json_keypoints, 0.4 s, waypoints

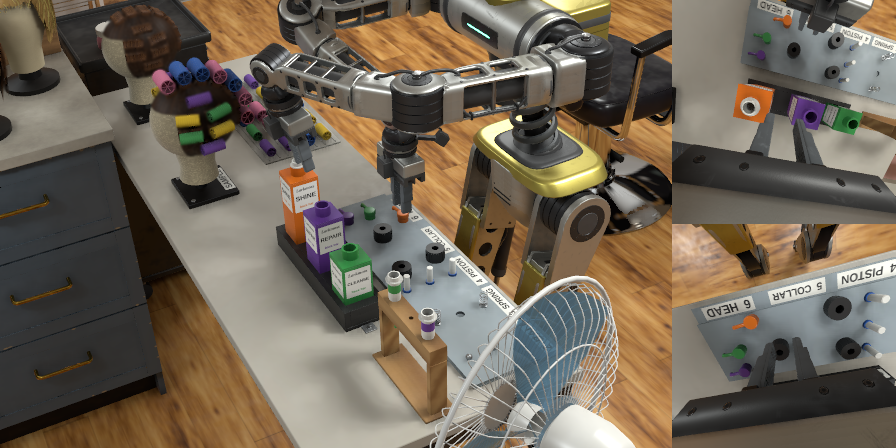R 260 -43 874, 0 0 -100, 0 100 0, 25. L 452 -64 1024, -20 1 -98, -2 100 1, 28. Base. Camera 1038 1428 1979, -33 -76 -57, -90 44 -7
{"right": {"points": [259.6, -42.8, 994.4, 259.4, -65.6, 874.5, 259.6, -20.9, 874.3]}, "left": {"points": [475.0, -64.8, 1142.1, 451.1, -40.0, 1024.7, 452.0, -87.6, 1024.1]}, "base": [0.0, 0.0, 0.000]}

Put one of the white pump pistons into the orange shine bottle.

{"right": {"points": [282.2, 72.7, 987.0, 282.2, 50.1, 867.0, 282.4, 94.8, 866.9]}, "left": {"points": [472.0, 1.6, 1144.7, 449.9, 25.5, 1026.8, 452.5, -22.0, 1026.3]}, "base": [-0.3, 0.0, 0.000]}
